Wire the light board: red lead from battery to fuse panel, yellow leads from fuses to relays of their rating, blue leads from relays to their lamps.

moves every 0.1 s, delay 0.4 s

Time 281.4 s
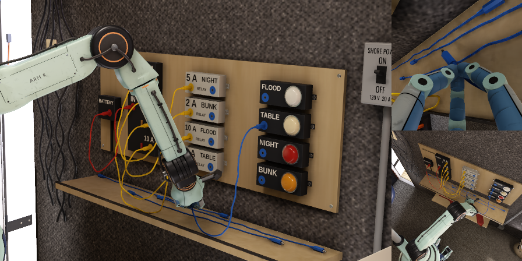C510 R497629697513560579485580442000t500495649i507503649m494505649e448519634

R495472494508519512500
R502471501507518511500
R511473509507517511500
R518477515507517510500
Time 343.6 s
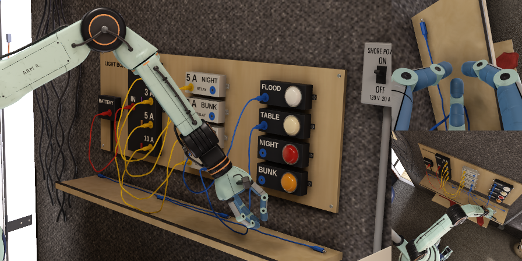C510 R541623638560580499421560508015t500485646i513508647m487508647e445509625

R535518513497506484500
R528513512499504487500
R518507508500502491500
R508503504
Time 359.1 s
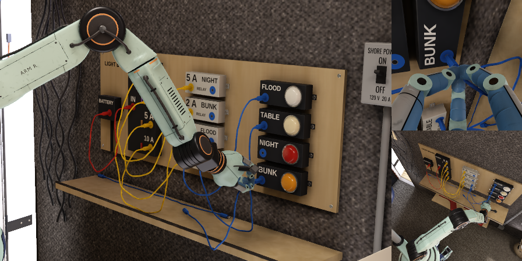C510 R536604666560544567444583496000t500498646i505505648m495506648e447509619

R503500504
R500500501
R498501499
R497501498
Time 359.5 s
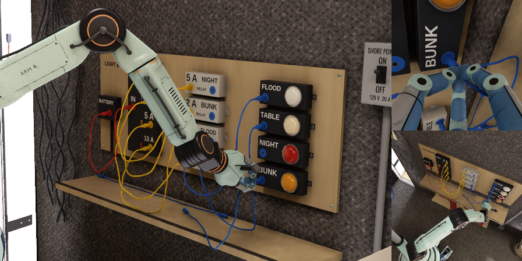C510 R537604667560544567444583495000t500498646i505506648m495506647e447509619

R497500498t500538465i456473442m544472443
Rt500534472i459474453m541474454
Rt500536469i458474449m542474450
Rt500538465i455473442m544472443
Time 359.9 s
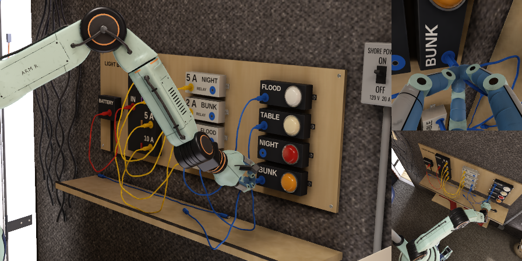C510 R537604667560544567445583495000t500498646i505505648m495505648e447509619

Rt500540462i455472438m545472439
Rt500539463i455472439m544472440
R499500499t500529475i462476457m537476458
R500500500t500507492i485489485m515489486
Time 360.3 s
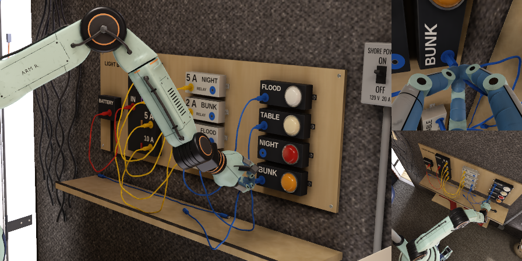C510 R536604667560543567445583496000t500498646i505505648m495505648e447509619

R499500499t500490500i505501498m495501498
R497499496t500488500i508504499m491503499
R490496488t500491501i508505500m491505500
R483494481t500495501i506505500m493505500
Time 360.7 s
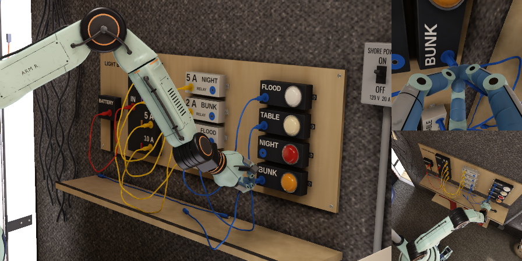C510 R537604667560543567445583496000t500497646i505505648m495505648e447509619

R474499476i502502500m498502500
R465505474
R458511476i499499501m502499501
R454515480
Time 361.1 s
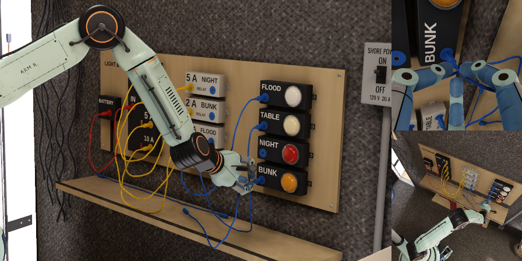C510 R534604664560543567445583496013t500485646i513507646m487507646e446507618

R452519486499497500500i499499500
R455520493498495499500
R472514497499496499500
hold
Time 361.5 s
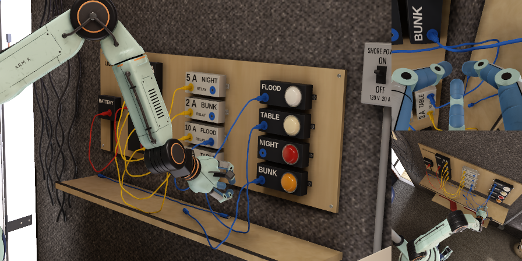C510 R518606653561543567445583496016t500485647i514508647m486508646e443502613

hold
hold
hold
hold
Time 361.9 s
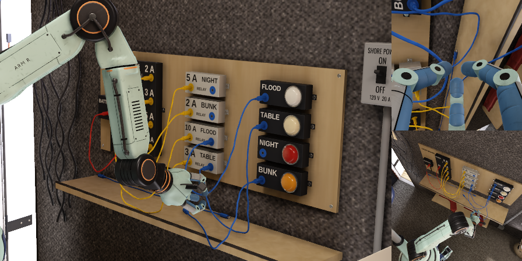C510 R503613649558543569447584492014t500485647i513507647m487508647e444502611

hold
hold
R480511504497493499500t500504500i497498500m504498500
R462521509495486497500t500505500i496498500m505497500
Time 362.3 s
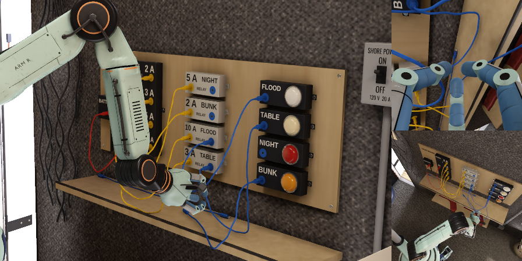C510 R504613650558544569446584492014t500485647i513507646m487508647e444503611

R457525517494482495500t500505500i496498500
R462524525494480495500t500505500i496498500m505497500
R469523534493479495500t500505500i496498500m505497500
R477521541492478495500t500505500i496497500
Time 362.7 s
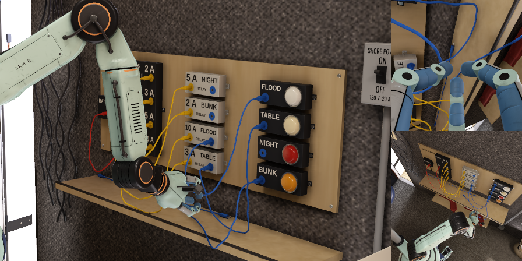C510 R498616651554545571448584486011t500486647i512507647m488507647e444503611

R489516546492478495500t500504500i495497500m504498499
R499513550492478495500t500505497i494497497m507496496
R511509550493479495500t500506497i494496496m508495496
R520505548493481495500i494497496m507495496
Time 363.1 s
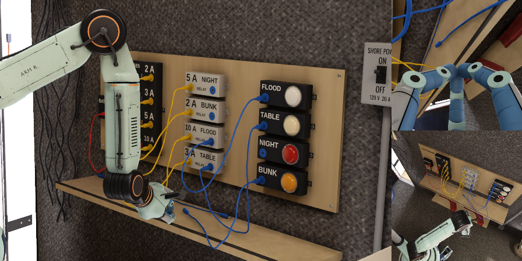C510 R482626663535549580463585464001t500492647i508505647m493504648e448510615

R526503541494484496500i494496497
R529502534496487496500
R528502525497491497500
R523501517498495498500
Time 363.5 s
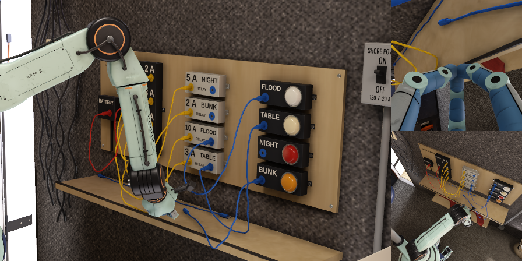C510 R482632684513556582484583446000t500493647i507504647m494504648e448514627

R513500508499498499500m507496496
hold
hold
R500500500
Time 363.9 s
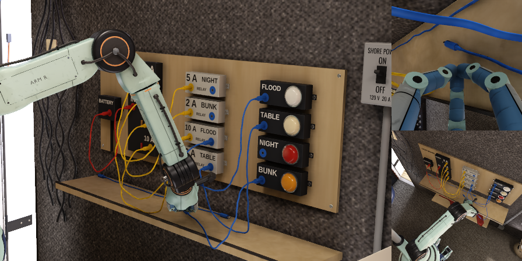C510 R493633698501561579498579439000t500493647i507504648m494504648e449521633

Ri494497496
Rt500505497
hold
Ri494497497m506497496
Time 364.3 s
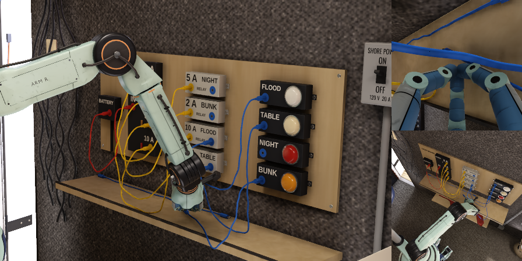C510 R495633699501561579499579439000t500493647i507504648m494504648e449523634

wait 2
Rt500503498i495497497m505497497
Rt500498499i500500498m500500498
Rt500492499i505503499m494504499
Rt500491500i506504500m493505500
Rt500493500
Rm496502500
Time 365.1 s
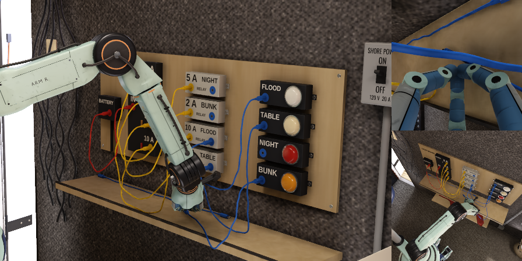C510 R495633699501561579499579439000t500493647i507504647m494504647e449523634

R501503506
R503508517t500501500
R503511521m500499500
R501511515
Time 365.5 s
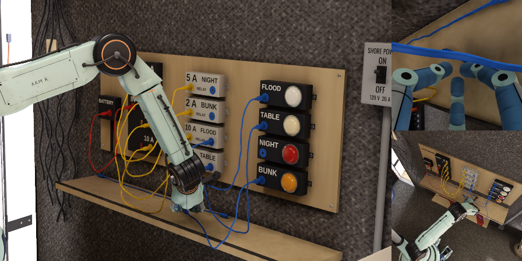C510 R495633699501561579499579439013t500484646i512507647m488508647e449523634

R500509508500500500500
R500508503
R501506501
hold
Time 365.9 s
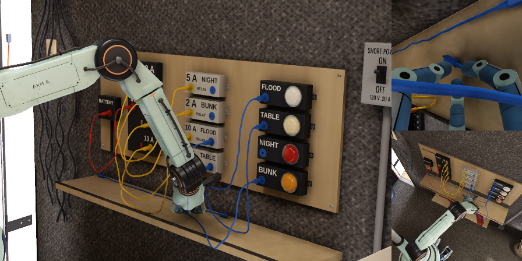C510 R496636705501561579499579439015t500484646i513508647m487509646e450527637

hold
Ri501500500
hold
R500502500t500504500i496498500m504498500
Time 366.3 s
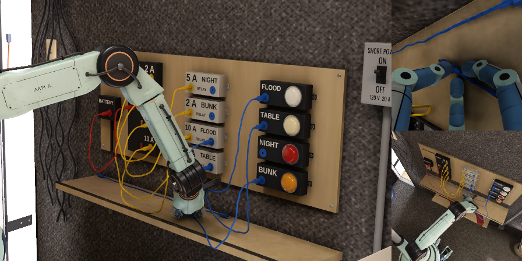C510 R496639707500561579499579439014t500485646i513507647m487508646e450530639

R500504500
R500505500t500504500m504498500
Rt500504500i496499500m504499500
Rt500504500i496500500m504500500
Rt500504500i496500500m505500500
Rt500505500i495500500m505500500
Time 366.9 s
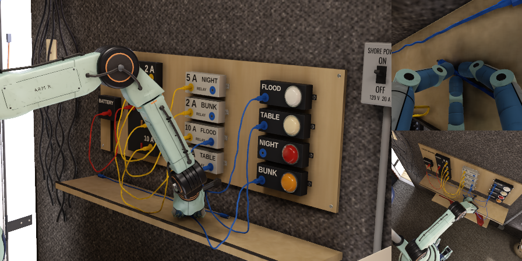C510 R496640707501561579499579439007t500488646i510504646m490504646e450531639

Rt500505500i495499500m506499500
R500499501t500506500i494499500m506499500
R500493501t500508499i493498499m508498499
R500485499t500505497i495499497m506499497
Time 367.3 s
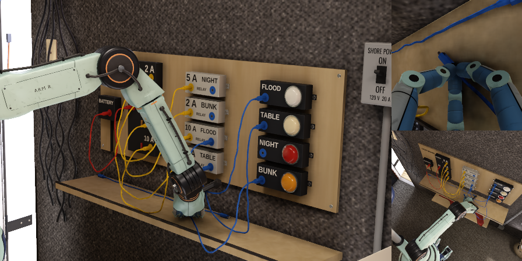C510 R496640707501561579499579439002t500491647i508502647m491502647e451531639

R499476493t500509495i489495494m512495494
R499479492t500511494i486493492m514493492
R500489495
Ri487493493
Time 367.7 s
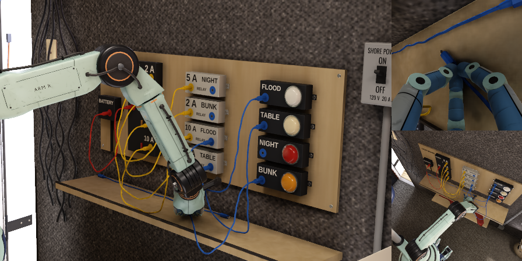C510 R496638707501561579499579439000t500493649i508504649m492504650e450530639

hold
hold
hold
hold
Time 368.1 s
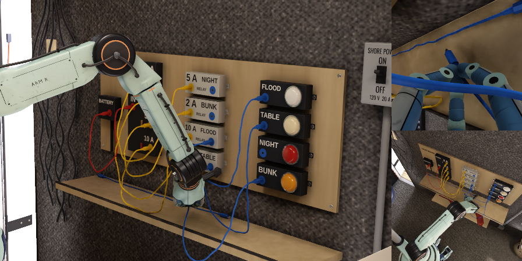C510 R496631705501561579499579439000t500494648i507504649m493504649e449523637

hold
hold
hold
hold
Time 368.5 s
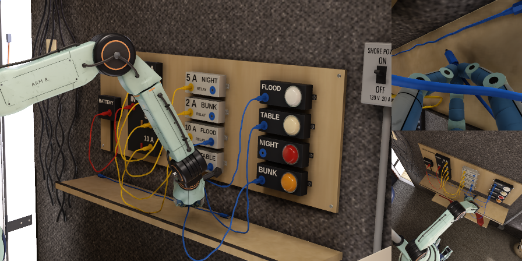C510 R496631705501561579499579439000t500494648i507504649m493504649e449523637

hold
hold
hold
hold
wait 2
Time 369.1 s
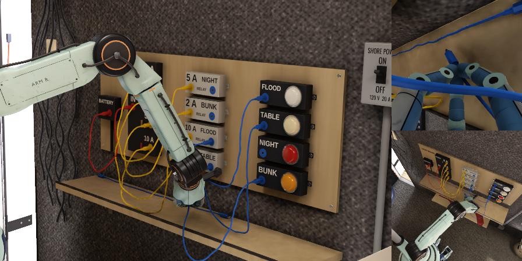C510 R496631705501561579499579439000t500494648i507504649m493504649e449523637

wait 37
R484495491501503501500
R468490480502506502500t500520488i475486482m525486482
R460483473503508503500t500533476i461478462m539477462
R460477471504510504500t500543460i453473436m547473436
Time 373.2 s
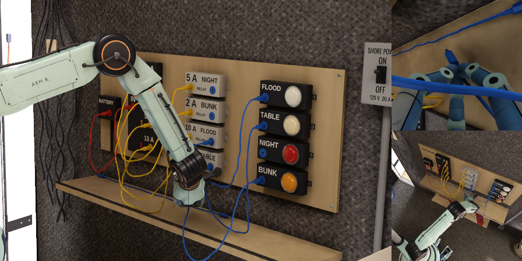C510 R496631705501561579499579439000t500494648i507504649m493504649e449523637

R464469471505512504500i453473437
R469463473506513504500t500541461m546472437
R476457475506514505500
R484452478506515506500t500540462
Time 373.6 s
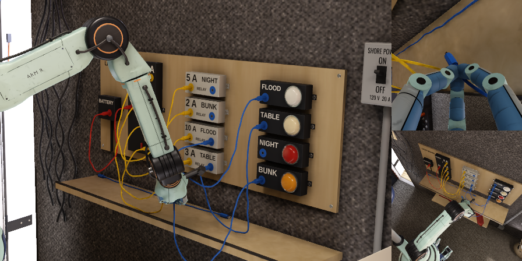C510 R483626696507558581491581442000t500496647i506504648m495504648e445514634

R494448485506515506500
R503446491507516506500
R512447498507516505500
R519450504506515505500
